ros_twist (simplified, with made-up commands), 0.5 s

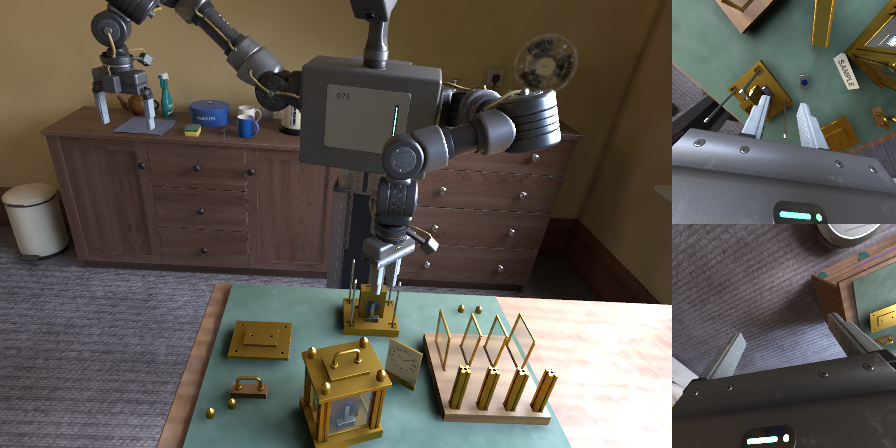R 334 -555 406, 0 0 -100, 0 100 0, 110. L 507 114 188, -1 1 -100, 79 -61 -1, 38. Base. Camera 1280 122 765, -86 -13 -50, -19 98 7

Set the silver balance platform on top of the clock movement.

right_twist: {linear: {x: 0.000, y: 0.000, z: 0.000}, angular: {x: 0.00, y: 0.00, z: 0.00}}
right_gripper: {position: 0.110}
left_twist: {linear: {x: 0.064, y: -0.066, z: -0.219}, angular: {x: 0.00, y: 0.00, z: 0.53}}
left_gripper: {position: 0.038}
cmd_vel: {linear: {x: 0.000, y: 0.000}, angular: {z: 0.000}}
